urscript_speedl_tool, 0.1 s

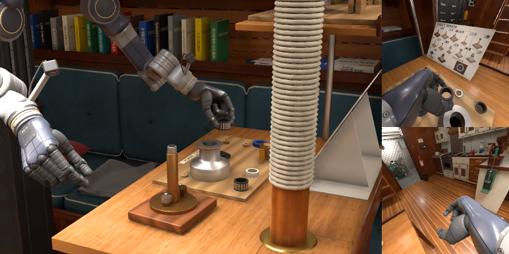R -194 357 875, 71 71 5, 6 1 -100, 20, tips 15 23 124, 15 71 125, 6 43 74, -10 41 66, -21 39 60. L 87 427 1433, 30 80 -52, -86 0 -50, 19, tips 15 -24 124, 15 -71 125, 7 -45 62, -10 -42 56, -22 -41 51. Base. Camera 1440, 0 29 96, 100 1 0

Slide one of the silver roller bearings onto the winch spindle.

speedl(in_tool([0.000, 0.000, 0.000, 0.00, 0.00, 0.00]), a=5) # right
rq_move(203) # right
set_thumb([0.000, 0.000, 0.000]) # right
set_index([0.000, 0.000, 0.000]) # right
set_middle([0.000, 0.000, 0.000]) # right
set_ring([0.000, 0.000, 0.000]) # right
set_little([0.000, 0.000, 0.000]) # right
speedl(in_tool([0.167, 0.187, 0.020, -0.43, 0.03, 0.61]), a=5) # left
rq_move(245) # left
set_thumb([0.000, 0.000, 0.000]) # left
set_index([0.000, 0.000, 0.000]) # left
set_middle([0.000, 0.000, 0.000]) # left
set_ring([0.000, 0.000, 0.000]) # left
set_little([0.000, 0.000, 0.000]) # left
set_base([0.000, 0.000, 0.00])
